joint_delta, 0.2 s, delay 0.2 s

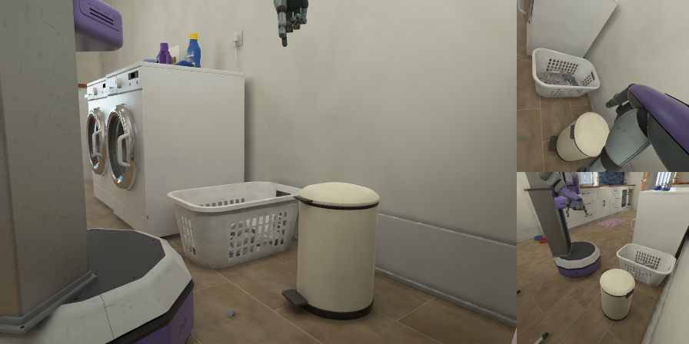R joints 91 91 50 37 -91 -90, 153 -515 785, 0 0 -100, 100 0 0, 65, tips 15 -10 122, 16 103 119, 6 37 87, -9 32 79, -19 32 71. Torso joints 478. Camera -727 -575 582, 98 13 -14, 14 -99 1

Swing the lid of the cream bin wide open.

R501505500500496502501t500500500i500500500m500500500r500500499l501500499 T471
